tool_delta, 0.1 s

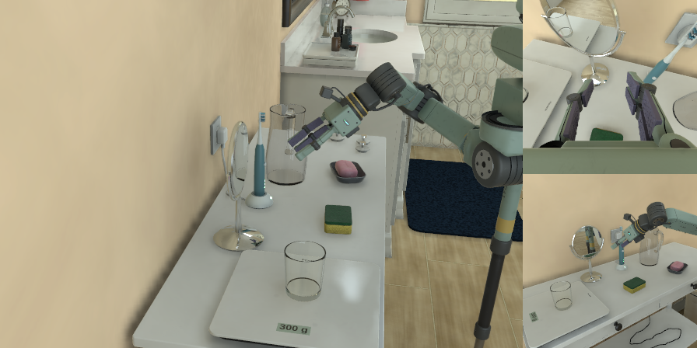R 99 503 1320, -77 63 -7, -10 0 99, 54. Camera 705, 0 40 92, 100 -1 0

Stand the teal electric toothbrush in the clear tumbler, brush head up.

R504557502496503503500
